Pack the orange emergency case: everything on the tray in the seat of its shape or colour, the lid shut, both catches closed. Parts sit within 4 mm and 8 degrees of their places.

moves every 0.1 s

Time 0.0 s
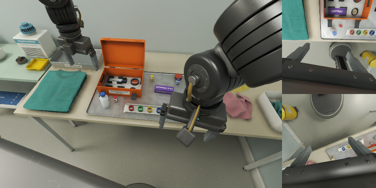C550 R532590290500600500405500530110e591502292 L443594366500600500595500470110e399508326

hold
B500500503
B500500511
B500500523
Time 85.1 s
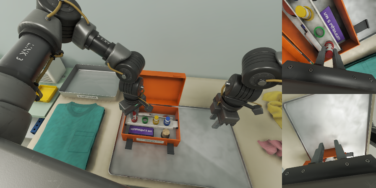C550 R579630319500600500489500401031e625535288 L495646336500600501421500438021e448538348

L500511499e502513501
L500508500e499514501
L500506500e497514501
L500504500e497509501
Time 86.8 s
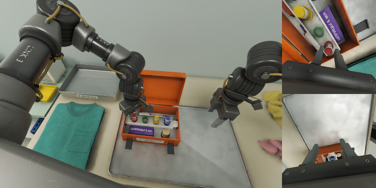C550 R577628322493600500488499401063e626534287 L495646336500600500421500438031e446541349

R481477542500502527500e512507492 L495466498497501499500
R479473548500502533500e511514494 L486474494494503498500
R477470551500503536500e506520499 L477485492492505496500
R476469552499503538500e499525506 L471497495489506495500
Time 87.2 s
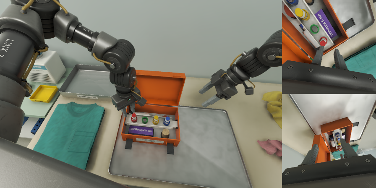C550 R568616344447585500486492401066e629540286 L488636334504600492418498442031e436535348

R476468552499502536500 L470503502488507494500
R476473548500502530500 L471506515485508492500
R476479542500502523500 L472506526483509490500
R476490531500501513500 L475506534483509489500
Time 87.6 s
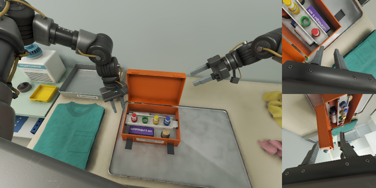C550 R559606362419558501489486402066e621549293 L476637341513594470412497453031e418539345

R476500520 L479504537485509490500
R479507509 L484503533488507492500e504512504
R484510503 L489502525492504494500
R491507500 L495501514
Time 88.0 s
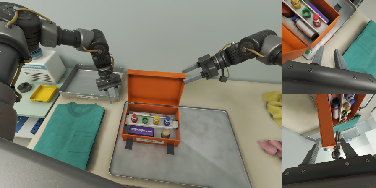C550 R551609365418557501489486402066e613552297 L470639353520587454408500460031e418544345

hold
hold
hold
hold
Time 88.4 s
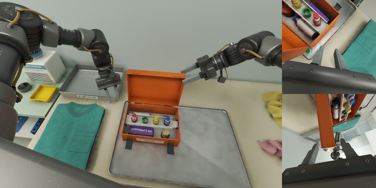C550 R550609366418557501489486402066e613553298 L470639354520587454408500460031e418544346

R500499494503500500478 L500500500
R499497487507500500500
R498497474513500499500
R497497463518500498500
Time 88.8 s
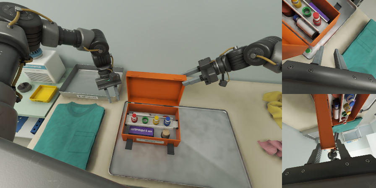C550 R550608360418557507489496401044e622555291 L470639353520587454408500460031e418544345

R496499455522500497500
R495503452524500497503
R494510451525500498500
R494515453524499498505e530523457
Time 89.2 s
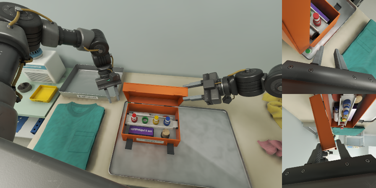C550 R548610342421555526488529405044e641563274 L470639354520587455408500460031e418544346

R494521455524499497500e523526460
R495526458525500497500e517531461
R495531462525500498500e512537461
R496533467524500498503 L501499500500501500510
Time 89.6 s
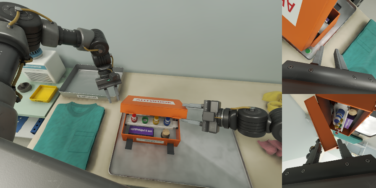C550 R545621323423544546491564424052e648575257 L470639354520587455408500460031e418544346

R497531475520500498500 L503495504
R498526482516500498500 L508491510
R499518490511500498500 L517497521
R499512493507499499500 L525506530
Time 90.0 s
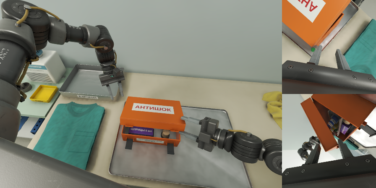C550 R545630317424536554493578437052e649588247 L474637358520587454408500461041e424543347

R500505498504500500500 L529517535
L529523535
R501500501500500500500 L522527526
R500500500 L515528517
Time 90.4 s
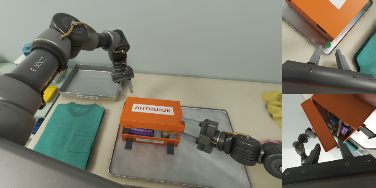C550 R544632316424535555493580440052e648589245 L484645371519587454408500461041e447552349

L507527506
L503523499
L500515497
hold
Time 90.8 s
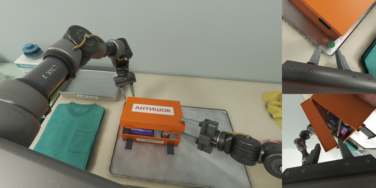C550 R545632316424535555493580440052e648589245 L487655372519587454408500461041e453560348

L500500500
hold
hold
L500505497500499500497
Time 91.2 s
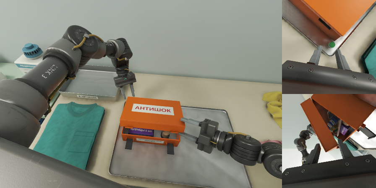C550 R545632316424535555493580440052e648589245 L487655372520587454408500461041e453560348

L500511493
L500517489
L500519489500499499497
L499518490500499499497
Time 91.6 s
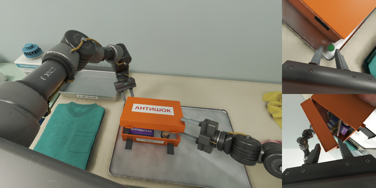C550 R545632316424535555493580440052e648589245 L487660368520587454408500460036e450564348

L500514491500499500497
L500509494500500500497
L500505497500500500497
L499503498500500500497
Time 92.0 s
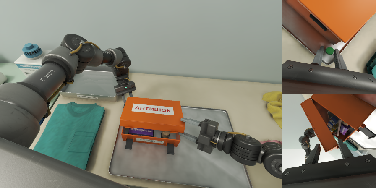C550 R545632316424535555493580440052e648589245 L487665366521587454409501459030e448567348

L500501499500500500497
L500500500500500500497
L500500500500500500497
L500500500500500500497
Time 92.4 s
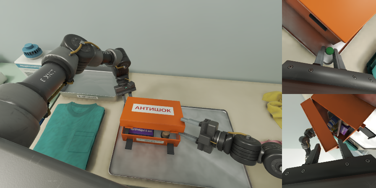C550 R545632316424535555493580440052e648589245 L487665366521587455409501459023e448567348

L500500500500500500497
L500500500500500500497
L500500500500500500497
hold
L500500499500500500497
L500500499500500500497
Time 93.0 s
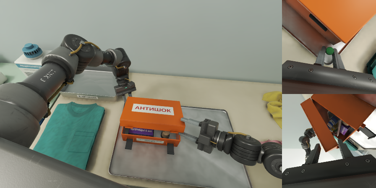C550 R545632316424535555493580440052e648589245 L487665365521587454409501459021e448567348

L500500500500500500497
hold
hold
hold
L497489505
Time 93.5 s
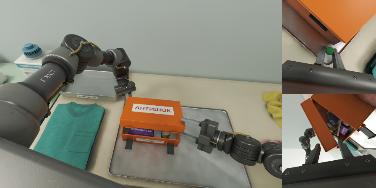C550 R545632316424535555493580440052e648589245 L487665366521587454409500459021e448567348

R500499501 L494477509
R500494503497500500500 L485465510500499500500
R501488506493500501497 L477460504500496500500
R501478513487500502500 L472462491500488501500
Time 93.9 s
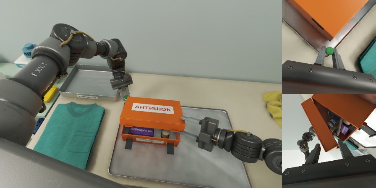C550 R545630317424537553493577436052e648587247 L481653369522587455410500457021e441558349

R501471520482500502496 L473469475500480501500e416479491
R502466529478500502500 L480474462500474500500e407490481
R503466535475500502500 L488476454500472499500e413497471
R504470538475500503500 L495481457500477499500
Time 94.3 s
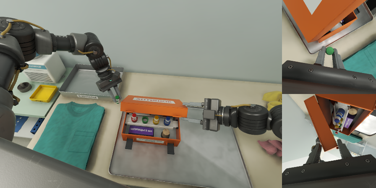C550 R546617328422548540491555417048e648572260 L473641355534587465428500430021e407552342

R505474542475500503497 L498486465499483499500
R506482545475500502500 L500493481
R507486548475500502500e469473543 L501498493499497500500
R506492548476501502500e464478545
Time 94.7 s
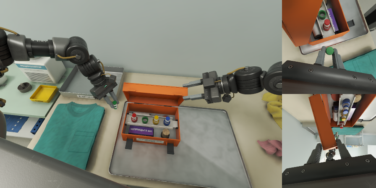C550 R548609346420556521489522403045e638560277 L472637346540587471440501420021e395553337

R505496546477501502500e457482545 L502499500
R504500538480500502500 L509491497
R503502530485500502500 L520485493
R503504520490501501500 L537486487
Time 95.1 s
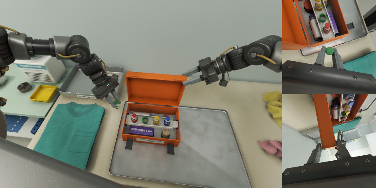C550 R550608361418557505489493401045e621554293 L476635344540587471440500420021e397552337

R503503512494501500500 L553490483e535498518
R502502505 L562497480e545504521
R502501502500500500500 L561504480e549507519
R501500500 L551513482
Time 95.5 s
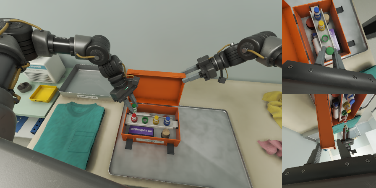C550 R550609365418557502489487401045e614553297 L499633337539587470440500420021e414552345

L536519488
L520523493
L507522497
L500514500
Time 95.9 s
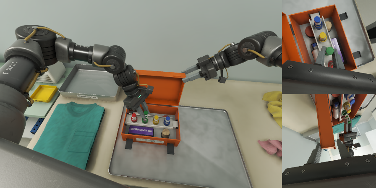C550 R550608365418557502489488401045e614553297 L509641334539587470440500420021e424559347

hold
hold
hold
L499502500
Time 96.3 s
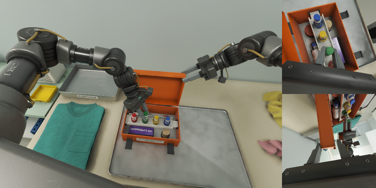C550 R550608365418557502489488401045e615553297 L509643334540587470440500420021e424560347

L499504500
L500508499
L500510499
L500510499
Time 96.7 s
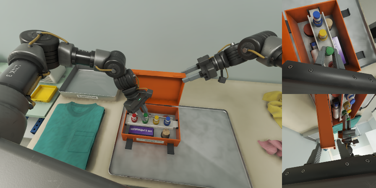C550 R550608365418557502489488401045e615553297 L509646334540587470440500420021e424562347

L499510500
L500508500
L500506500
hold
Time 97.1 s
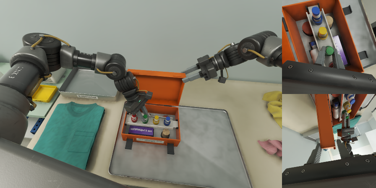C550 R550608365418557502489488401045e615553297 L509649334540587470440500420021e425564346

L500501500
hold
hold
L500501500500500500510
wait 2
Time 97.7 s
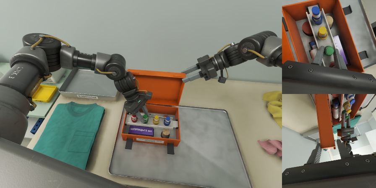C550 R550608365418557502489488401045e615553297 L509649334540587470440500420031e425564346

hold
L500495499
L500485499
L499476500
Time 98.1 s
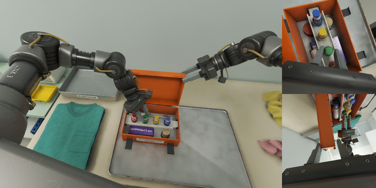C550 R550608365418557502489488401045e615553297 L509646334540587470440500420031e424563346

L496471500501502500500e493478500
L488472501505506501500e492473500
L476476503510514502500
L463483505515522504500
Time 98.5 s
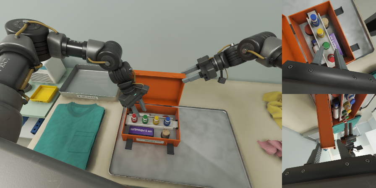C550 R550609365418557502489488401045e614554297 L504637334536589473433505426031e421554346

L453488507519530505500
L449493507521535507500
L448496507520537510500
R499499496502500500500 L450498507517536511500e493477496
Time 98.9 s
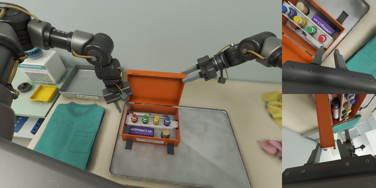C550 R550609365418557502489488401045e615554297 L482633338515598489404512473031e415543344

R499498491505500500500 L452498507514534511500e492480495
R498498479510500499500 L457498505511528510500e491486495
R496498464517500498500e548519463 L465497504507521508500e490491495
R495500453523500497500e552526454 L477498502504512505500
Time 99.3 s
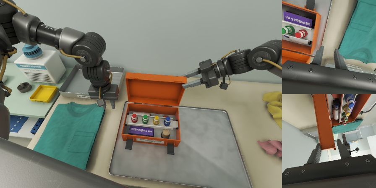C550 R549608354419557513488506401045e627557288 L465632340501600499400501510031e411537342

R495505448527500497500e548527450 L489499500502505503500
R494511448527499497503 L498499500
R494518448527499497500
R494524451528499497504
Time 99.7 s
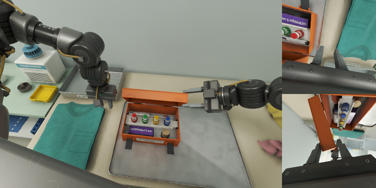C550 R547613334422552535490544411049e644568268 L464632340500600500401500512031e409536342

R494531455528500497500
R494537460528500497500
R495541466527500497500
R497541472525499497504
